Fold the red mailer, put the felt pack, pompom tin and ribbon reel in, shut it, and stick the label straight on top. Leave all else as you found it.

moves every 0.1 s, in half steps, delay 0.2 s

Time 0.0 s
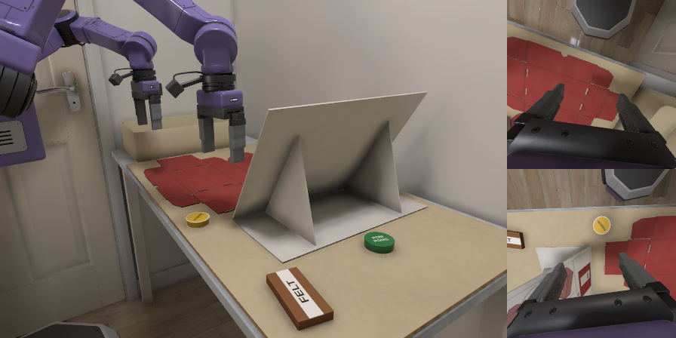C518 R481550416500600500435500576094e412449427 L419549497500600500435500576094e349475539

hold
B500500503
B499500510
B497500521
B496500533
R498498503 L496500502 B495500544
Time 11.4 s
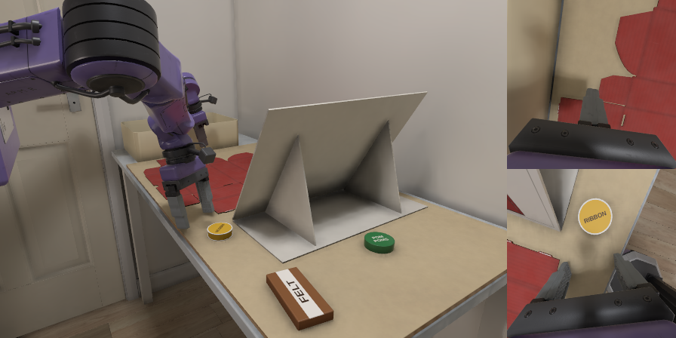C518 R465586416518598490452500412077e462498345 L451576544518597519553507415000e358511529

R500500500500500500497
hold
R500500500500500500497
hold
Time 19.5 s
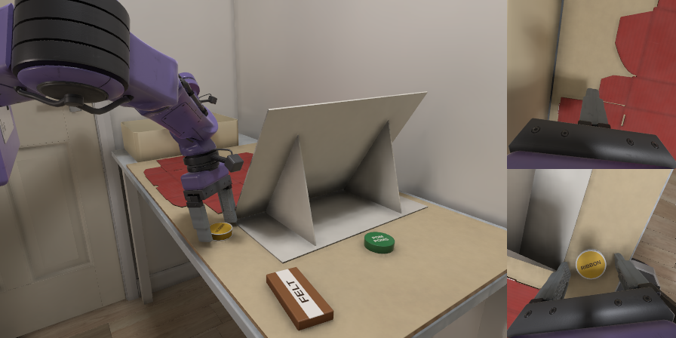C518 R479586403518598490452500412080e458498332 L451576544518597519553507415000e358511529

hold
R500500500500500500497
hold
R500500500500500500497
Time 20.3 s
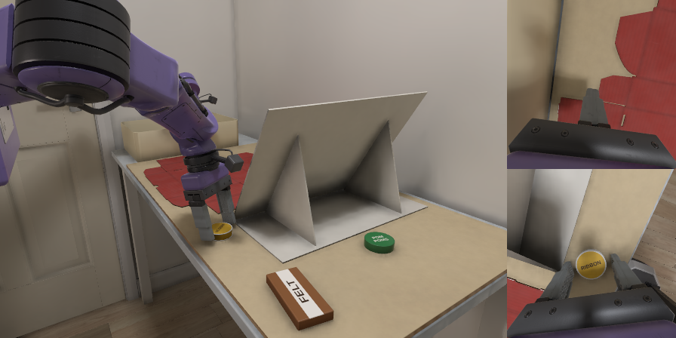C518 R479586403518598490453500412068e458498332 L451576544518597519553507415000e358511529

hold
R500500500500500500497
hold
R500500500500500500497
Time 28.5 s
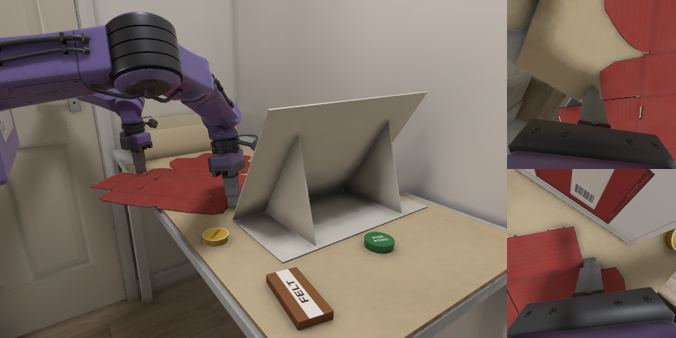C518 R486587436512598487474491404000e463501367 L403588502502600503582501443000e329515535

R543500540499450484500 L456524376
R539500545502452484500 L466516379499504502500
R535500554504452485500 L475508383499504502500
R527500561506450485500 L480504384499506502500
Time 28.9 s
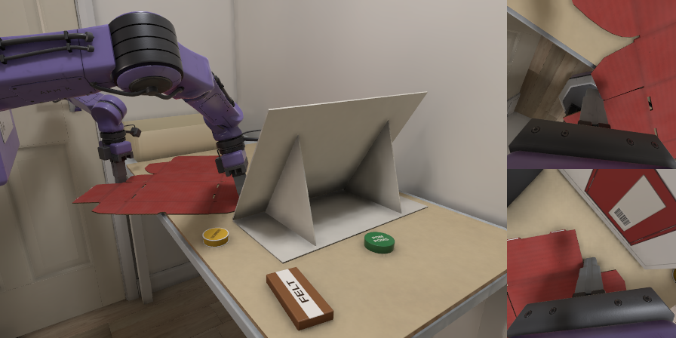C518 R493587441524597491501490400000e462501371 L395591483501600501581500442000e331518535

R521500568508450486500 L487502388497506500500
R516500575510450487500 L496500392497508500500e593530470
R511500581508450489500 L504500398498508499500e596530462
R504502584506450492500 L511500403500508500500e598530456
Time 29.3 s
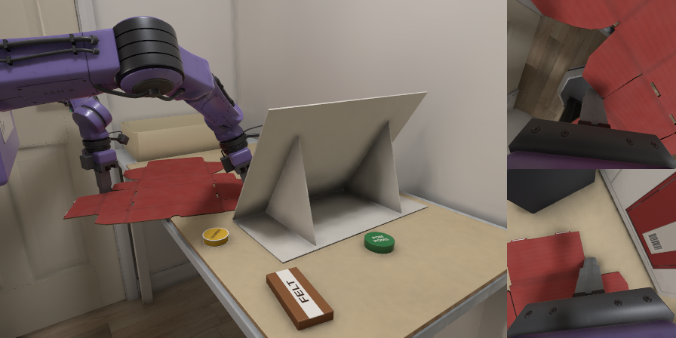C518 R497587451532595501527492404000e461501375 L392591464500600500580500439000e343521533

R498502589504452495500 L519500409500508500500
R493502595502452497500 L525500414500510500500
R488502599501452498500 L529500422497510500500
R480502603501452498500 L533500430497510500500
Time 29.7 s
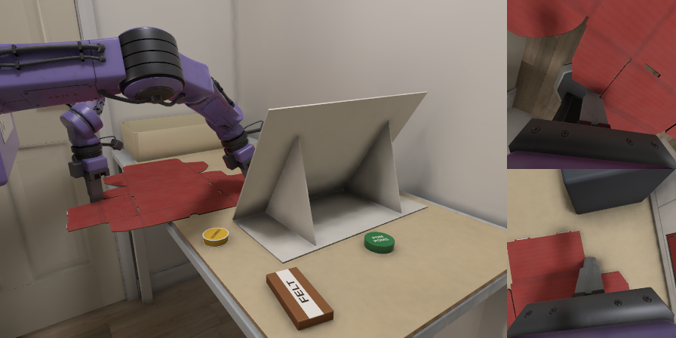C518 R498586464534593513551493414000e460504380 L394591449500600501577500436000e359526526

R476502597501454498500 L532500441498508499500
R473504592503458500500 L532500451500508500500
R472504579503464500500 L528500463
R475504563503472500500 L526500472500504500500
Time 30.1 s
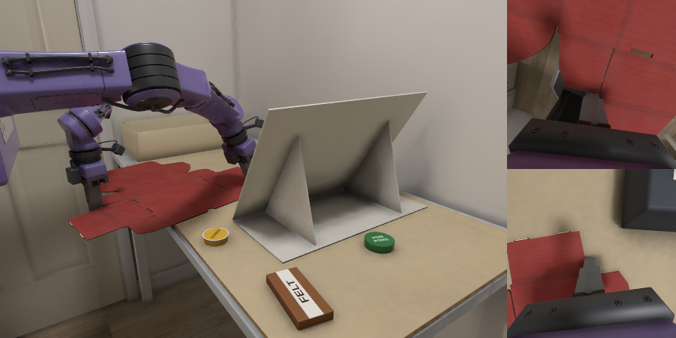C518 R495586479530593521572493431000e456508390 L398591438500600500573500432000e371528518

R481502541502482501500 L518500483
R489500524 L509496492498502499500
R502490511 L497474498
R510474500 L489450504498504499500
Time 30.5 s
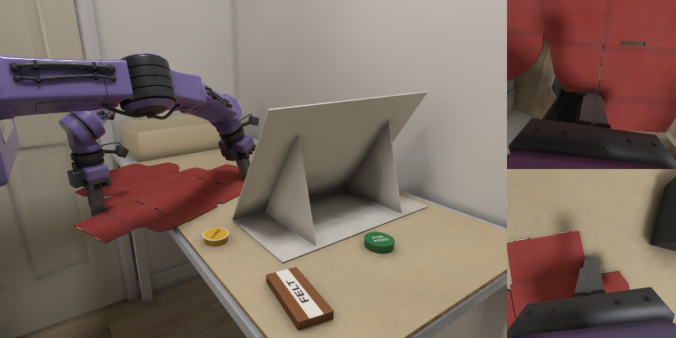C518 R492586488527593526581493442000e452512397 L402591433500600501572501430000e376529513

R511448466500508503500 L487428533502514497500
R502428428498516506500 L494418571505528494500
R478428396496522509500 L512424604508538493500
R452440378494524511500 L531438624509544492500
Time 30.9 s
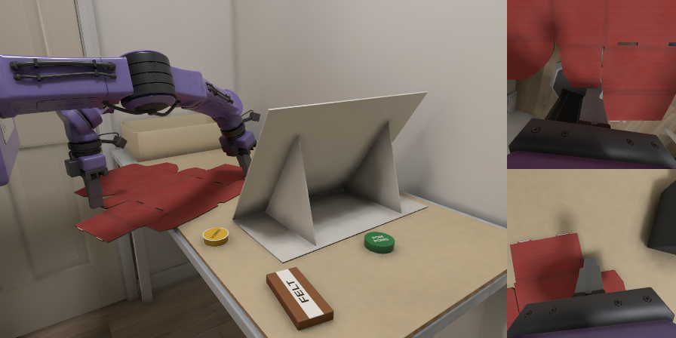C518 R493580486526593526580494440000e454508394 L401582437501600501567499426000e374523517

R428460373493524512500 L550456633509546492500
R417474372493524512500 L563470635509546492500
R405482373492526514500 L571478634509546492500
R399488378492526514500 L577484634510544490500
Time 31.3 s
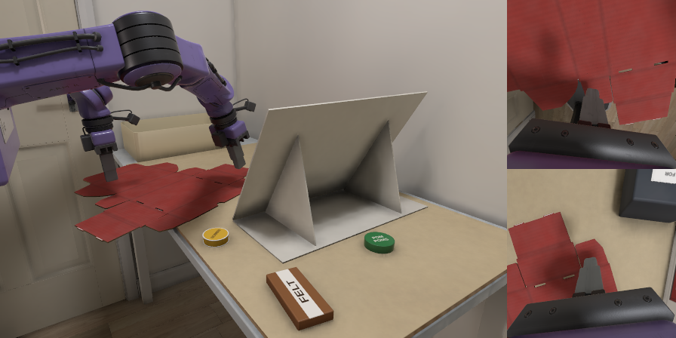C518 R486573469524595521573497432000e459499380 L406574455506600503550500413000e364514525

R387492387492526514500 L583486628508544489500e446484522
R378496400492524514500 L593488623508546489500
R366498419495524514500 L604490611508546489500
R358500435495526514500 L618494597510546490500
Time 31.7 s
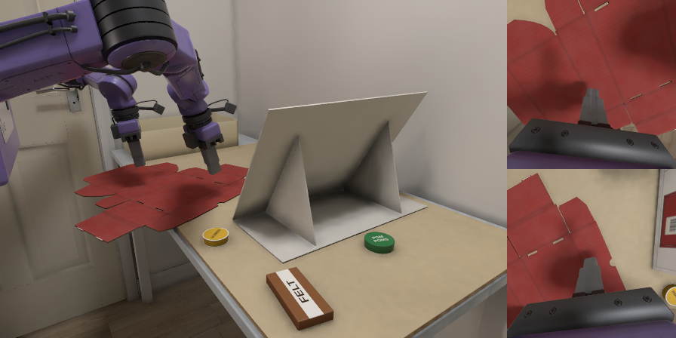C518 R470571451520597515563499423000e461492364 L419571475513599505528502404000e353508531

R351504458493526512500 L632498577510546490500
R348506475492526514500 L642500557508546489500
R345510493492524514500 L649502538508546489500
R343512502492524514500 L653506523508546489500
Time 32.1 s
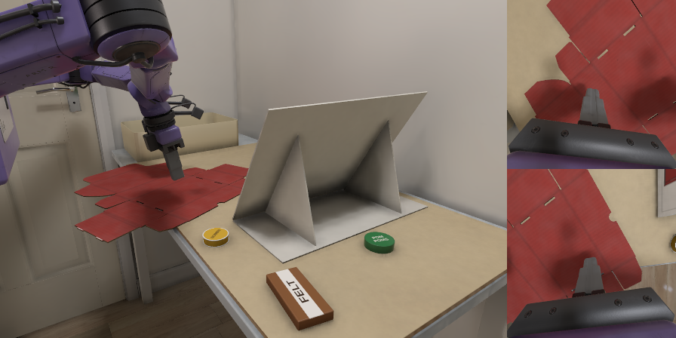C518 R447571442515598510552501415000e461489359 L437570490519598506503505400000e354507530

R343512509493524512500 L654508511508546489500
R343512512495524514500 L656508503510546487500
R345514516495526514500 L656510495510546487500
R348518523495526514500 L655514487508546489500
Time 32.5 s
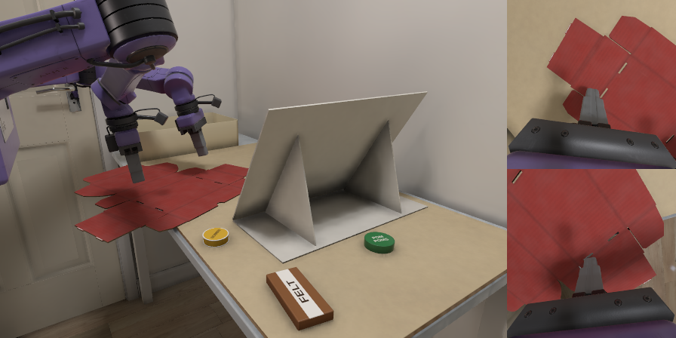C518 R423572442510599505541501409000e460490370 L461571495525597504478510403000e367507523

R354524537495524514500 L650524471507546488500
R368530548496524512500 L635530457507544488500
R406526542 L594528458506532489500
R445516526498510506500 L552516471
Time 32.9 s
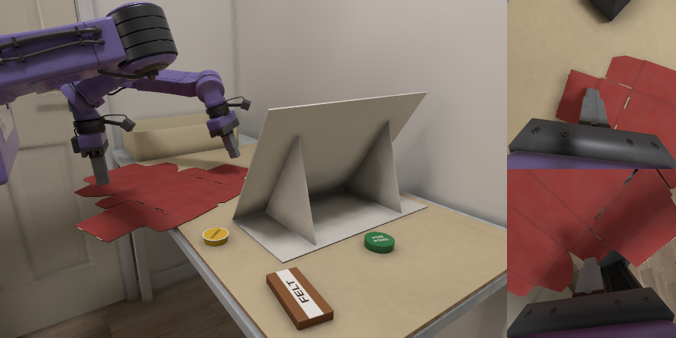C518 R399575446503600501528500404000e456494387 L485574493531595501456515412000e384511508

hold
L506502492501502498500
hold
hold
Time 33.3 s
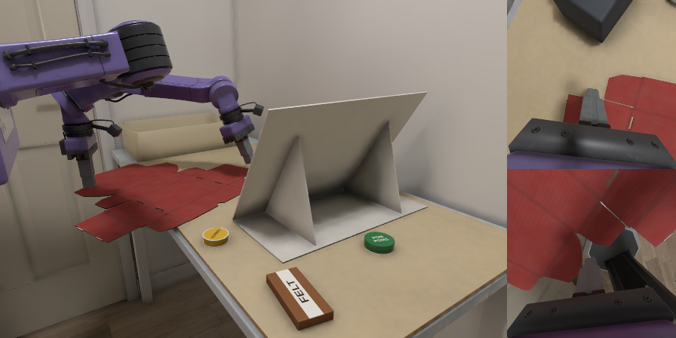C518 R390578451500600499522499402000e451499398 L494576489534594500447519417000e392515495

hold
R502522501 L499516494
R502544501 L499532492
R502562501 L497546490500502500500
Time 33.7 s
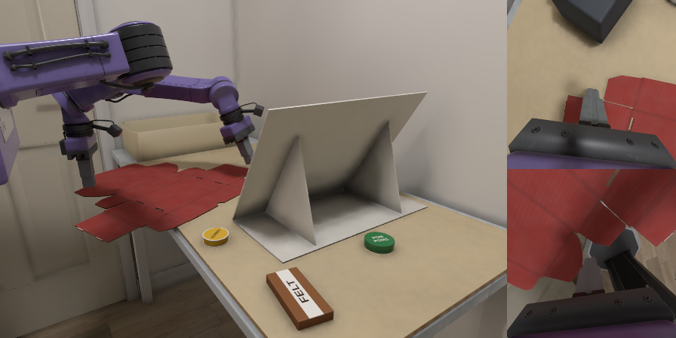C518 R390578451500600500522500402000e451500398 L494577488534594500447519417000e392515495

R503566502 L497550490
R502556501 L498544493
R502542501 L496534495
R511524506 L492522497
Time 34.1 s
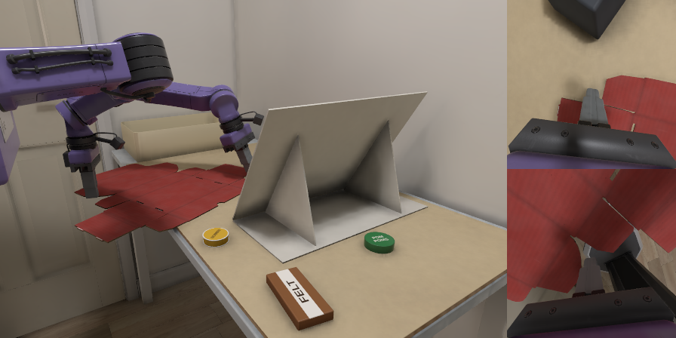C518 R390587451500600499522499402000e450504399 L494583487534594499446519418000e392518494

R520510510 L487512500
R523504502500498500500 L479504522500490500500
R520500487500494500500 L471502545497480500500
R519500469500490500500 L456502577497466500500
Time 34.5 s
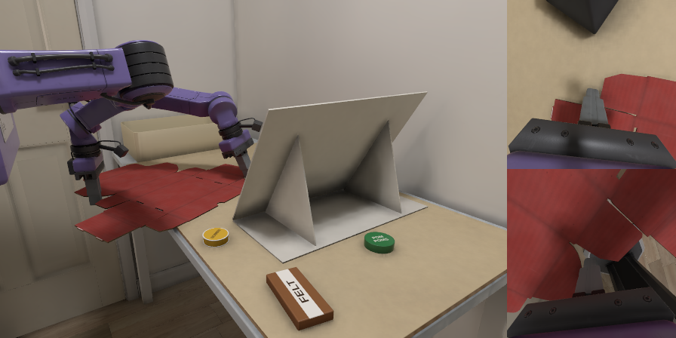C518 R392591452500600500522500402000e450507400 L493586487535594500446519418000e392520494

R520500457500488500500 L447502600496458502500e450500573
R527500451500486500500 L435502609495452504500
R531500449500486500500 L428502611494448505500
R540500447500486500500 L419502607494446508500
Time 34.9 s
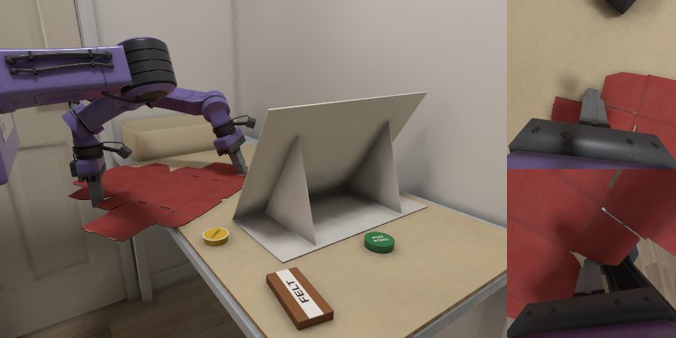C518 R395591447500600500527500404000e453506396 L487586498534594504461518410000e387519503

R546500449500484500500 L414504600494446508500
R553500453500484500500 L408504591493446510500
R561500453500484500500 L406504582491446508500
R568500453498486499500 L403504569490446510500
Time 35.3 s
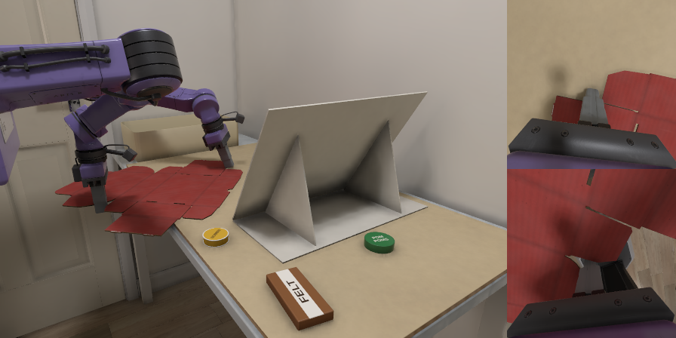C518 R402591439500600500535500406000e457504387 L474587515529595510489514402000e377518515

R575500454498486499500 L402504556490448510500
R579500455500484500500 L400504540490448510500
R585498451500484500500 L401504525490448510500
R585498451500486500500 L407504510491450508500
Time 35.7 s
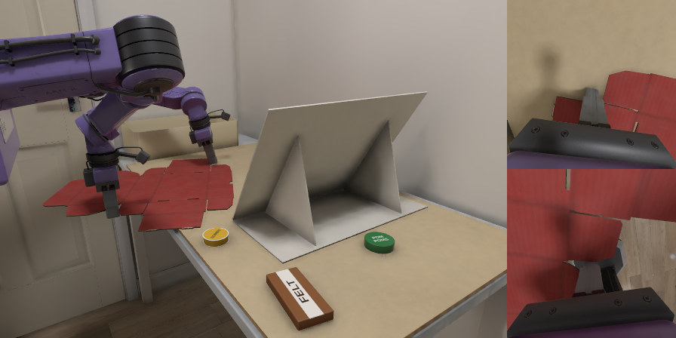C518 R414591431500600500543500410000e462500372 L457587527521597512521508402000e364516525

R582498454498488499500 L416504499491454508500
R572500462498490499500 L431504488492460507500
R561500473498490499500 L446504482495468506500
R539500485 L466502485496480505500
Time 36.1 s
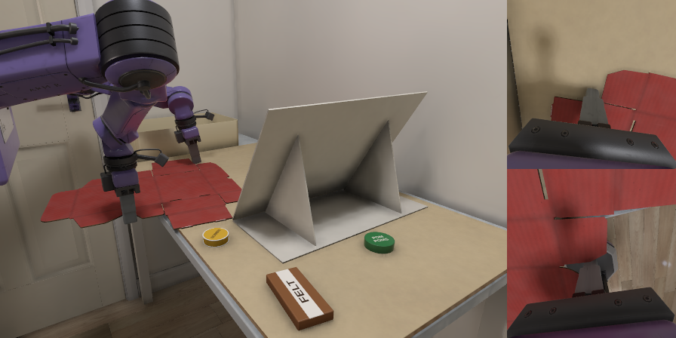C518 R426591424500600500549500413000e463498361 L445587528514598512543505410000e356515529

R522496491 L483500490
R508476486 L494490501
R504456478 L500478510
R501456478 L503476512
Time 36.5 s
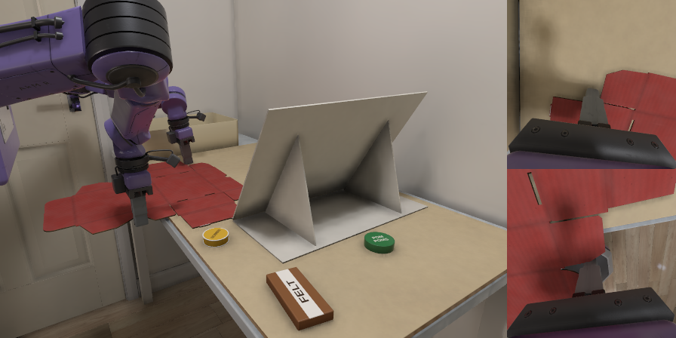C518 R432591421500600500553500415000e463496354 L439587526511599512553504415000e352514531

R501472486
hold
hold
hold
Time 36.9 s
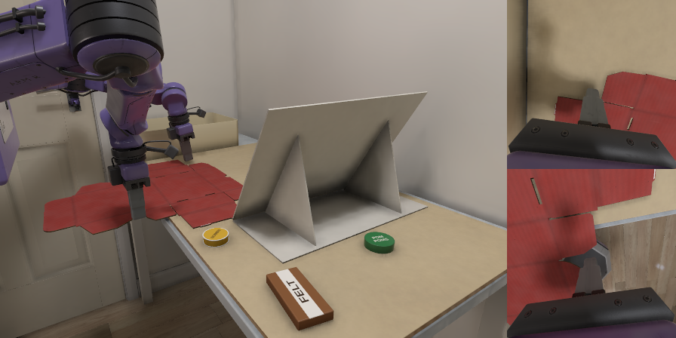C518 R432585418500600500552500415000e462493349 L439584527511599511553504415000e352513531

hold
R500496500 L500496500
R500488500e498484499 L500488500e498496499
R500474500e498472499 L500474500e500482500
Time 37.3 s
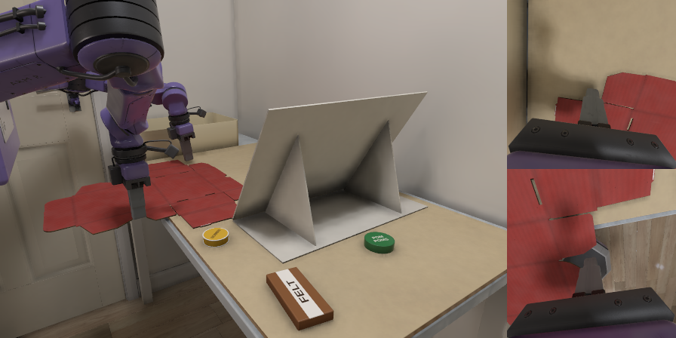C518 R432585418500600500552500415000e461493349 L439584527511599511553504415000e352513531

R500458500e500458497 L500458500e499466502
R498444499e498448496 L498442499e500450500
R498444499e500448497 L498444499e500450500
R500444500e500446497 L500444500e500448500
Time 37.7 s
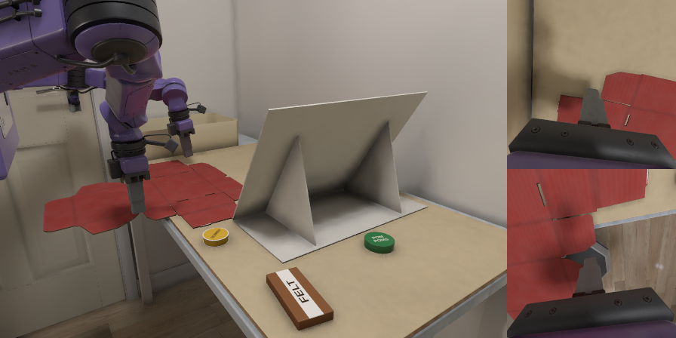C518 R432580419500600500552500415000e461490349 L439580527511599511553504415000e352511531

R500450500e501448498 L500450500e500450500
R500448500e501448498 L500448500e500448500
R500446500e500446500 L500446500e500446500
R500446500e500446500 L500448500e500448500
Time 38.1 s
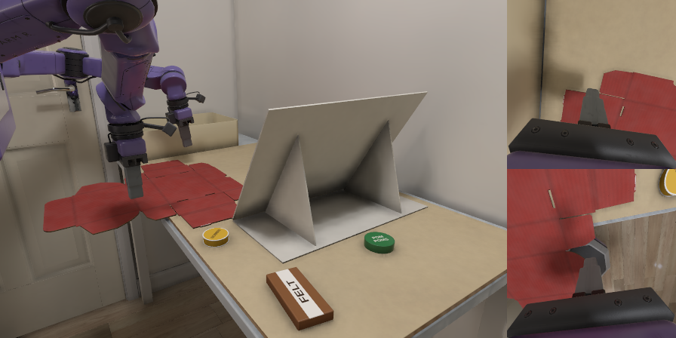C518 R432572418500600500552500415000e461481349 L439571527511599511553504415000e351502531

R500450500e500448500 L500450500e500448500
R500452500e500450500 L500452500e500450500
R500454500e500452500 L500452500e500452500
R500454500e501454498 L501454498e500454500
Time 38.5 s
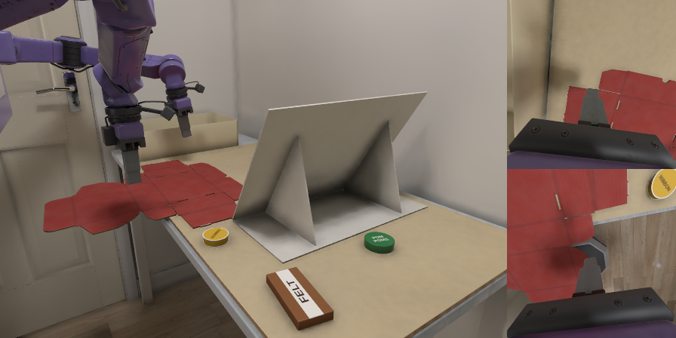C518 R432563418500600500553500415000e461473349 L439563527511599511553504415000e351494531

R500452500e501452498 L500452500e500452500
R500450500e501450498 L498450499e500450500
R500448500e500448500 L500448500e500448500
R500450500e500448500 L500450500e500450500
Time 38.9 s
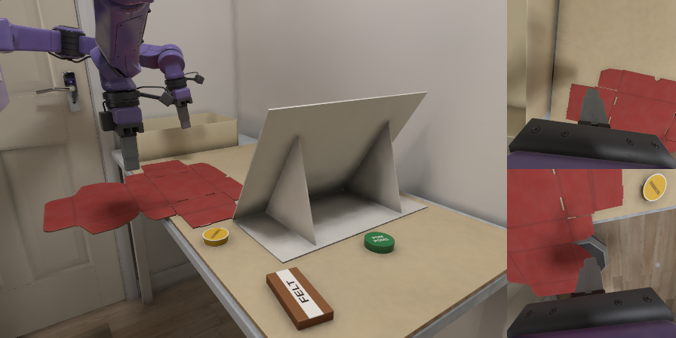C518 R432556418500600500553500415000e461465349 L439555527511599511553504415000e351486531

R500452500e500450500 L500452500e500452500
R500458500e502454501 L500458500e500456500
R500470500e502462504 L500470500e501462498
hold
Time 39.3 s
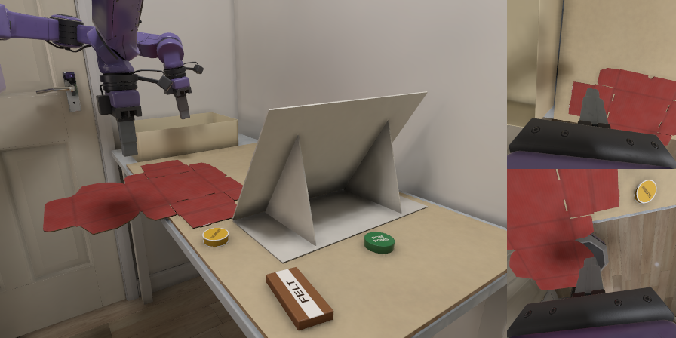C518 R432547418500600500552500415000e461455349 L439546527511599511553504415000e351477531

hold
hold
L500498500
hold
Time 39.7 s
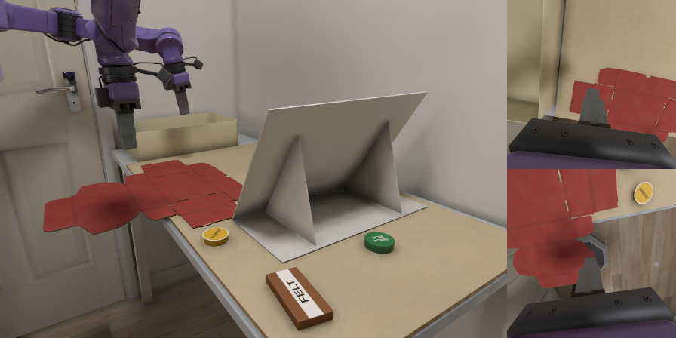C518 R432545418500600500553500415000e461453349 L439545527511599511553504415000e352474531

hold
Le497508500
Le496528499
Le491544498
Le491558496
Le493562492
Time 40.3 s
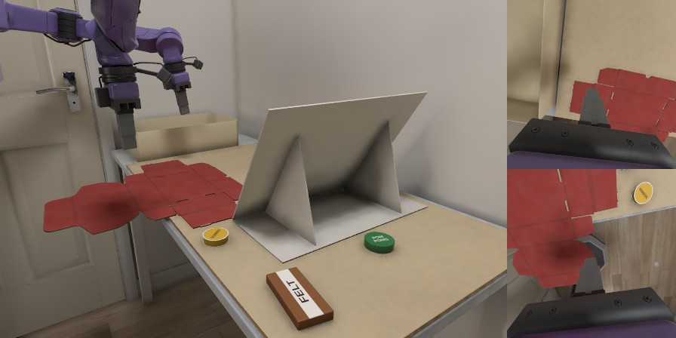C518 R432545418500600500553500415000e461453349 L439544527511599511553504415000e351475531

Le493564490
Le495564486
Le496560485
hold
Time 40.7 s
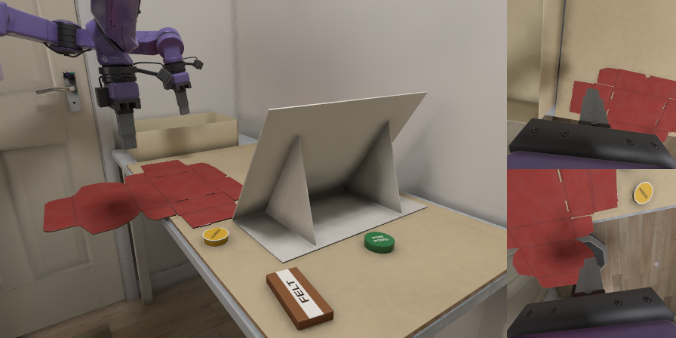C518 R432545418500600500553500415000e461452349 L439544527511599511553504415000e350484530

hold
hold
hold
hold
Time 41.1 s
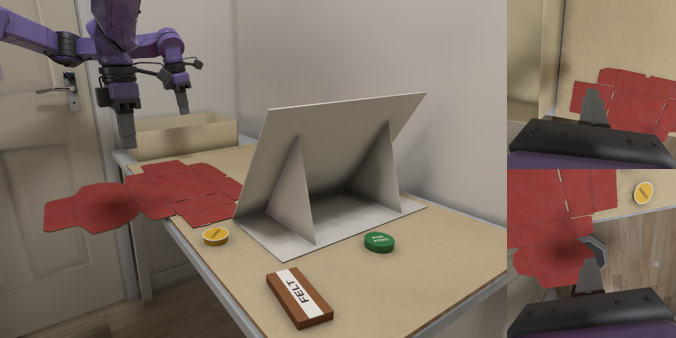C518 R432545418500600500553500415000e461452349 L439544527511599511553504415000e350492528

Re502510494
Re506536482
Re509560472
Re507578470
Re505582471
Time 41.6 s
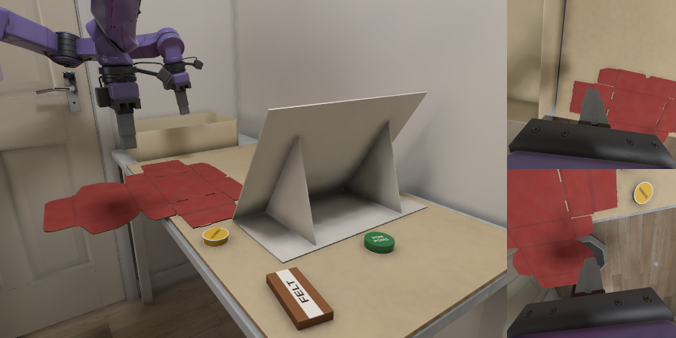C518 R432545418500600499552499415000e462454349 L439544527511599511553504415000e350492528

R500500500e503582470
Re496582472
Re494584475
Re490584477 Le500504497
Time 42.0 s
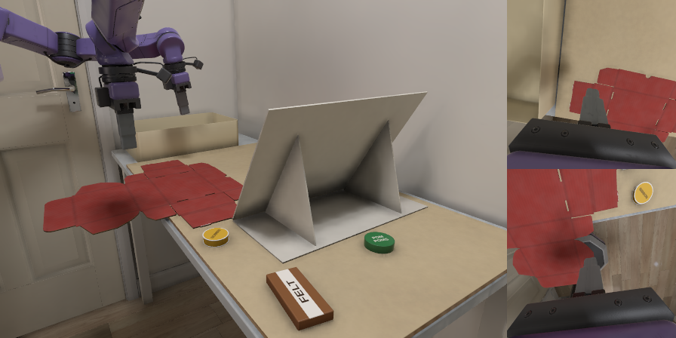C518 R432545418500600500553500415000e463466344 L439544527511599511553504415000e350492528

Re489578482
hold
R501500498
hold
